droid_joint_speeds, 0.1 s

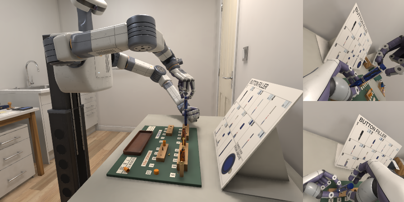R joints 97 7 -100 95 63 -97 116, 543 31 982, 0 0 -100, 88 -47 0, 21, tips 14 29 125, 24 65 125, 6 65 125, -10 41 64, -21 39 58. L joints 68 35 -114 71 36 50 124, 546 37 887, -39 -92 0, -92 39 0, 9, tips 16 -36 125, 24 -59 126, 7 -59 125, -10 -43 56, -22 -41 51. Torso joints 694. Base. Camera 570 -825 1121, -22 96 -18, 97 22 -3

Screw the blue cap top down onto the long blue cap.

[0.03, 0.56, 0.00, 0.43, -0.22, 1.15, -1.65, 0.78, 0.000, 0.000, 0.000, 0.000, 0.000, 0.000, 0.000, 0.000, 0.000, 0.000, 0.000, 0.000, 0.000, 0.000, 0.000, 0.00, 0.00, 0.00, -0.01, 0.00, 0.01, 0.01, 1.00, 0.000, 0.000, 0.000, 0.000, 0.000, 0.000, 0.000, 0.000, 0.000, 0.000, 0.000, 0.000, 0.000, 0.000, 0.000, -0.003, 0.000, 0.000, 0.00]
